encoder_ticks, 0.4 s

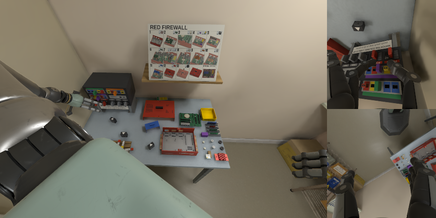R joints 152 53 -126 131 -81 37 70, 384 -270 1329, 0 0 -100, 0 100 0, 126, tips 0 -75 145, 23 74 147, 0 74 147, -23 74 147. L joints -2 111 -80 86 28 15 22, 298 769 1060, 57 9 -82, -16 99 0, 25, tips 0 23 145, 23 -101 130, 0 -20 147, -23 -102 129. Torso joints 933. Base. Camera 117 45 1656, 53 36 -76, 56 -83 0
3778,2650,615,3541,1128,2466,2841,126,0,-75,145,23,74,147,0,74,147,-23,74,147,2030,3314,1133,3023,2365,2224,2302,25,0,23,145,23,-101,130,0,-20,147,-23,-102,129,933,0,0,2048

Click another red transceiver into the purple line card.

3777,2649,615,3540,1129,2466,2842,126,0,-75,145,23,74,147,0,74,147,-23,74,147,2025,3288,1198,2967,2306,2257,2303,26,0,22,145,23,-104,129,0,-21,147,-23,-101,130,933,0,0,2048
